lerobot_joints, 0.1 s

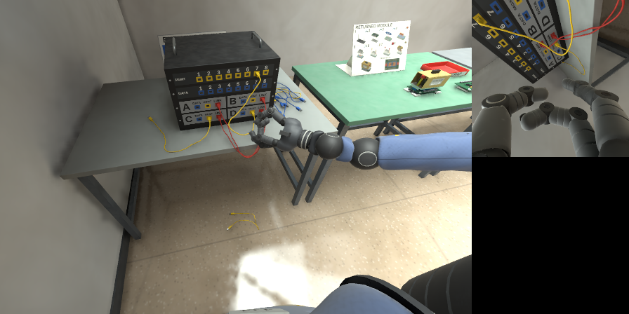R joints 90 80 -121 135 18 -15 -71, 689 -232 1007, 77 62 -17, -49 41 -77, 0, tips 0 -15 162, 15 30 178, -15 -25 119. Torso joints 643. Base. Head -14 46. Camera 132 -27 1460, 67 -16 -72, -24 -97 0
{"j1.pos": 90.2, "j2.pos": 80.1, "j3.pos": -121.1, "j4.pos": 135.2, "j5.pos": 18.1, "j6.pos": -14.7, "j7.pos": -71.2, "grip.pos": 0, "thumb_x.pos": 0.0, "thumb_y.pos": -14.7, "thumb_z.pos": 161.6, "index_x.pos": 15.2, "index_y.pos": 30.5, "index_z.pos": 178.3, "middle_x.pos": -15.2, "middle_y.pos": -25.1, "middle_z.pos": 118.7, "t1.pos": 643.5, "forward.pos": 0.0, "left.pos": 0.0, "turn_left.pos": 0.0, "pan.pos": -13.7, "tilt.pos": 46.2}

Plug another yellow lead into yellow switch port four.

{"j1.pos": 89.7, "j2.pos": 80.3, "j3.pos": -119.9, "j4.pos": 135.4, "j5.pos": 17.5, "j6.pos": -14.9, "j7.pos": -70.9, "grip.pos": 0, "thumb_x.pos": 0.0, "thumb_y.pos": -14.7, "thumb_z.pos": 161.7, "index_x.pos": 15.2, "index_y.pos": 30.2, "index_z.pos": 178.3, "middle_x.pos": -15.2, "middle_y.pos": -25.2, "middle_z.pos": 118.7, "t1.pos": 620.5, "forward.pos": 0.1, "left.pos": 0.0, "turn_left.pos": 0.0, "pan.pos": -13.6, "tilt.pos": 46.2}
